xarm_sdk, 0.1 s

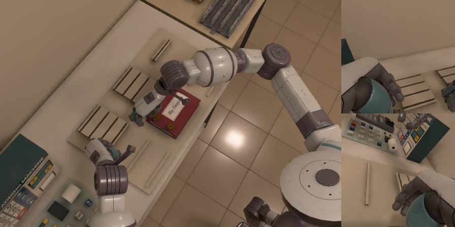R 766 43 72, -1 0 -100, 38 93 0, 29, tips 16 37 152, 33 86 155, 9 86 154. L 739 261 207, -2 -46 -89, -99 -14 9, 17, tips 21 -39 153, 30 -76 155, 6 -76 155. Base. Camera 413 493 1386, 20 -37 -91, -76 -64 9
right.set_servo_cartesian([766.5, 42.6, 72.2, -179.7, -0.4, 157.9])
right.set_gripper_position(205)
right.move_thumb(16.2, 37.0, 151.6)
right.move_index(33.4, 86.4, 154.9)
right.move_middle(9.3, 85.8, 154.2)
left.set_servo_cartesian([739.1, 260.7, 206.8, 173.9, -27.0, -78.9])
left.set_gripper_position(118)
left.move_thumb(21.0, -39.2, 153.2)
left.move_index(29.8, -76.1, 154.6)
left.move_middle(5.6, -76.3, 154.6)
base.move(0.0, 0.0, 0.0)

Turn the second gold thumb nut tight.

right.set_servo_cartesian([763.5, 32.3, 71.6, -179.8, -0.4, 158.0])
right.set_gripper_position(299)
right.move_thumb(18.3, 23.3, 153.7)
right.move_index(33.3, 86.5, 154.9)
right.move_middle(9.3, 85.5, 154.2)
left.set_servo_cartesian([738.6, 260.1, 207.5, 173.9, -26.8, -78.9])
left.move_thumb(21.1, -38.8, 153.0)
left.move_middle(5.6, -75.9, 154.6)
base.move(0.0, -0.1, 0.0)
